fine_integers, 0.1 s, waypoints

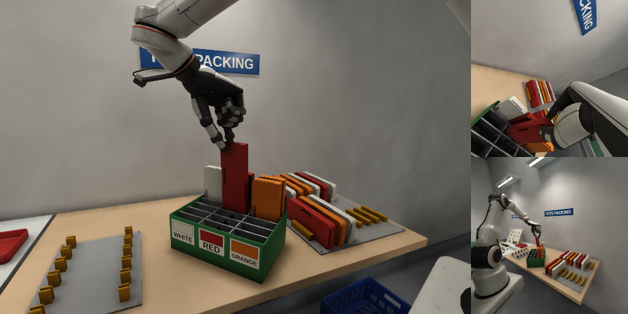R 625 28 283, -27 -21 -94, 36 -93 10, 4, tips 24 49 177, 22 84 179, 10 64 89, -14 61 80, -31 59 72. Base. Camera 146 399 395, 74 -63 -24, -64 -77 2
62541,2787,28344,28976,5134,-4626,396,2366,4865,17657,2240,8409,17875,958,6375,8935,-1417,6080,7968,-3139,5941,7208,0,0,0

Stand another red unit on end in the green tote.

62503,2745,28049,29016,5141,-4506,0,2576,7467,16754,2694,5688,16852,953,6382,8935,-1440,6071,7968,-3102,5938,7242,4,-4,0
